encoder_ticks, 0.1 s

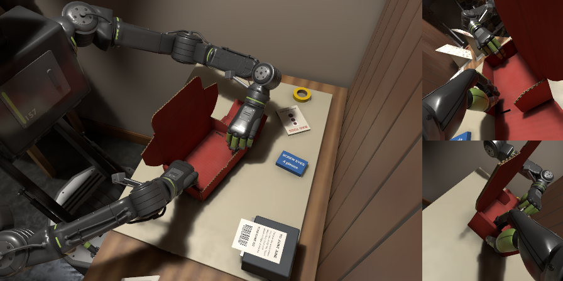R joints 65 19 -70 81 97 -62 -46, 465 67 47, -2 18 -98, -11 98 18, 3, tips 18 42 123, 23 62 125, 6 59 124, -10 43 55, -22 42 51. L joints 54 40 -37 65 103 -89 -75, 530 246 57, 1 -24 -97, -4 97 -24, 0, tips 15 -42 124, 24 -51 125, 5 -48 124, -10 -41 60, -22 -40 54. Torso joints 355. Base. Camera 809 -257 895, -34 47 -81, 84 54 -3
2791,2260,1255,2974,3153,1346,1528,3,18,42,123,23,62,125,6,59,124,-10,43,55,-22,42,51,2661,2508,1630,2782,3221,1031,1191,0,15,-42,124,24,-51,125,5,-48,124,-10,-41,60,-22,-40,54,355,0,0,2048

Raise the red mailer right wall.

2779,2259,1251,2961,3154,1345,1520,0,19,69,110,21,49,120,5,48,119,-10,43,57,-22,42,51,2691,2472,1618,2733,3204,1031,1181,0,14,-44,122,23,-49,124,5,-49,124,-11,-42,60,-21,-40,54,355,0,0,2048
